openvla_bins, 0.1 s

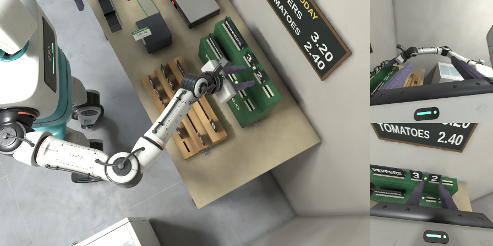R 204 -156 1151, 69 -19 70, 47 85 -23, 47. L -211 -327 912, 42 91 -4, -81 35 -47, 128. Base. Camera 1312, 2 -27 -96

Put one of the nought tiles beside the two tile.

111 130 134 127 128 128 93 128 128 128 128 128 128 255 128 128 128
